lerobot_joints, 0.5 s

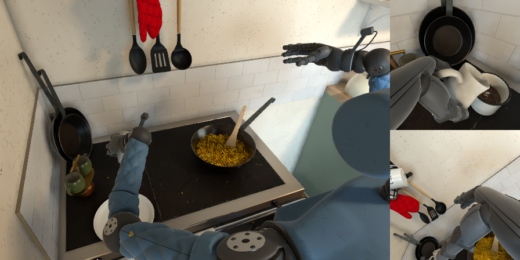R joints 65 40 -18 123 60 -75 109, 514 -152 492, 30 93 -20, 94 -33 -9, 96, tips 17 -13 122, 29 106 124, 6 107 125, -18 107 121. L joints 57 38 -45 77 22 -72 104, 697 372 113, 48 -27 -83, -42 -91 5, 64, tips 16 -8 123, 27 -85 125, 6 -90 124, -16 -86 121. Torso joints 388. Camera -94 414 803, 73 -30 -62, -36 -93 3
{"right_j1.pos": 65.3, "right_j2.pos": 39.7, "right_j3.pos": -17.8, "right_j4.pos": 122.6, "right_j5.pos": 59.6, "right_j6.pos": -75.3, "right_j7.pos": 109.0, "right_grip.pos": 100, "right_thumb_x.pos": 16.8, "right_thumb_y.pos": -12.7, "right_thumb_z.pos": 121.9, "right_index_x.pos": 29.1, "right_index_y.pos": 105.9, "right_index_z.pos": 123.5, "right_middle_x.pos": 5.6, "right_middle_y.pos": 107.0, "right_middle_z.pos": 124.6, "right_ring_x.pos": -18.0, "right_ring_y.pos": 106.8, "right_ring_z.pos": 121.1, "left_j1.pos": 57.2, "left_j2.pos": 38.2, "left_j3.pos": -45.1, "left_j4.pos": 77.1, "left_j5.pos": 21.6, "left_j6.pos": -72.1, "left_j7.pos": 103.9, "left_grip.pos": 66, "left_thumb_x.pos": 16.0, "left_thumb_y.pos": -7.6, "left_thumb_z.pos": 123.5, "left_index_x.pos": 27.1, "left_index_y.pos": -85.3, "left_index_z.pos": 124.6, "left_middle_x.pos": 5.6, "left_middle_y.pos": -90.1, "left_middle_z.pos": 124.3, "left_ring_x.pos": -16.1, "left_ring_y.pos": -86.4, "left_ring_z.pos": 121.3, "t1.pos": 387.6}

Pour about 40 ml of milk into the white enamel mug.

{"right_j1.pos": 65.3, "right_j2.pos": 39.7, "right_j3.pos": -17.8, "right_j4.pos": 122.6, "right_j5.pos": 59.6, "right_j6.pos": -75.3, "right_j7.pos": 109.0, "right_grip.pos": 100, "right_thumb_x.pos": 16.8, "right_thumb_y.pos": -12.7, "right_thumb_z.pos": 121.9, "right_index_x.pos": 29.1, "right_index_y.pos": 105.9, "right_index_z.pos": 123.5, "right_middle_x.pos": 5.6, "right_middle_y.pos": 107.0, "right_middle_z.pos": 124.6, "right_ring_x.pos": -18.0, "right_ring_y.pos": 106.8, "right_ring_z.pos": 121.1, "left_j1.pos": 57.2, "left_j2.pos": 38.3, "left_j3.pos": -45.0, "left_j4.pos": 77.2, "left_j5.pos": 21.7, "left_j6.pos": -72.3, "left_j7.pos": 103.9, "left_grip.pos": 51, "left_thumb_x.pos": 20.2, "left_thumb_y.pos": -48.6, "left_thumb_z.pos": 114.6, "left_index_x.pos": 25.1, "left_index_y.pos": -62.6, "left_index_z.pos": 121.6, "left_middle_x.pos": 5.6, "left_middle_y.pos": -75.1, "left_middle_z.pos": 122.3, "left_ring_x.pos": -16.0, "left_ring_y.pos": -80.7, "left_ring_z.pos": 120.4, "t1.pos": 387.7}
